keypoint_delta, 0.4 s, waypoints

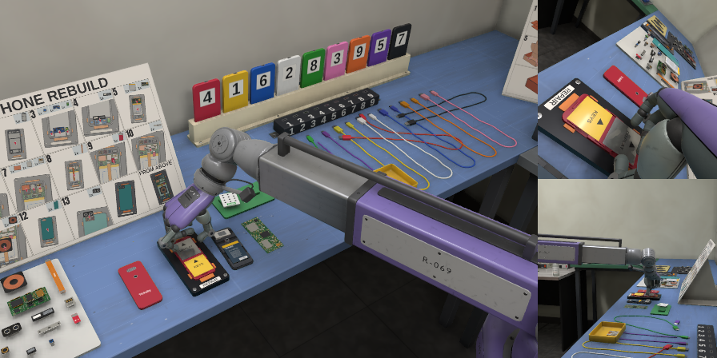R -136 829 793, -1 100 0, -83 -1 -55, 22, tips 16 19 106, 17 77 105, 6 36 86, -9 32 78, -18 32 70. Base. Camera 851, 2 63 78, 100 -3 0

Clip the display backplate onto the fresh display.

R514500510507498505507501504t500500500i500500500m500500500r500500500l500500501 B500500500
